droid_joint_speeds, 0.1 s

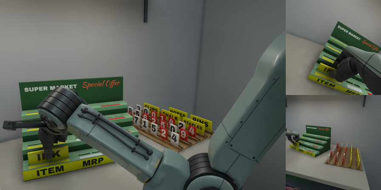R joints -61 19 103 -41 -88 56, 489 454 68, 24 13 -96, 97 -8 23, 0, tips 20 45 149, 22 66 150, 8 54 76, -14 52 67. Torso joints 633. Base. Camera -169 424 416, 90 -35 -27, -36 -93 3

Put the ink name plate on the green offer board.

[-0.07, -0.03, 0.00, -0.15, 0.06, 0.07, 1.00, -0.002, -0.014, 0.011, 0.000, 0.000, 0.000, 0.000, 0.000, 0.000, 0.000, 0.000, 0.000, 0.000, 0.000, 0.000, 0.00]
